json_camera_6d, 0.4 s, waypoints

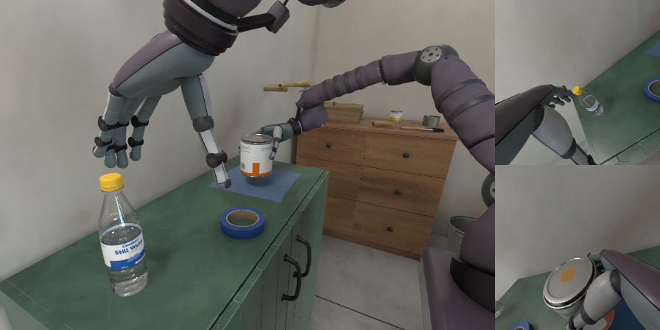R 38 -47 856, -49 70 -52, -82 -17 55, 100, tips 1 -4 141, 21 111 140, 3 112 143, -14 111 137, -28 112 117. L -82 4 316, 0 94 34, 88 16 -45, 114, tips 15 20 139, 22 -128 134, 4 -131 139, -14 -129 132, -32 -120 113. Camera 373, 0 -94 -34
{"right": {"position": [0.038, -0.047, 0.856], "rotation": [-0.291, -0.696, -0.656, -0.820, -0.172, 0.546], "gripper": 0.100, "thumb": [0.001, -0.004, 0.141], "index": [0.021, 0.111, 0.140], "middle": [0.003, 0.112, 0.143], "ring": [-0.014, 0.111, 0.137], "little": [-0.028, 0.112, 0.117]}, "left": {"position": [-0.082, 0.004, 0.316], "rotation": [0.474, -0.301, 0.827, 0.880, 0.162, -0.446], "gripper": 0.114, "thumb": [0.015, 0.020, 0.139], "index": [0.022, -0.128, 0.134], "middle": [0.004, -0.131, 0.139], "ring": [-0.014, -0.129, 0.132], "little": [-0.032, -0.120, 0.113]}}

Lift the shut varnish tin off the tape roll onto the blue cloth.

{"right": {"position": [0.044, -0.023, 0.904], "rotation": [-0.311, -0.702, -0.640, -0.789, -0.186, 0.586], "gripper": 0.085, "thumb": [0.004, 0.027, 0.143], "index": [0.022, 0.098, 0.142], "middle": [0.004, 0.098, 0.144], "ring": [-0.012, 0.097, 0.139], "little": [-0.028, 0.115, 0.116]}, "left": {"position": [-0.082, 0.004, 0.316], "rotation": [0.474, -0.302, 0.827, 0.880, 0.161, -0.446], "gripper": 0.114, "thumb": [0.015, 0.020, 0.139], "index": [0.023, -0.129, 0.134], "middle": [0.004, -0.132, 0.139], "ring": [-0.015, -0.129, 0.132], "little": [-0.032, -0.121, 0.112]}}
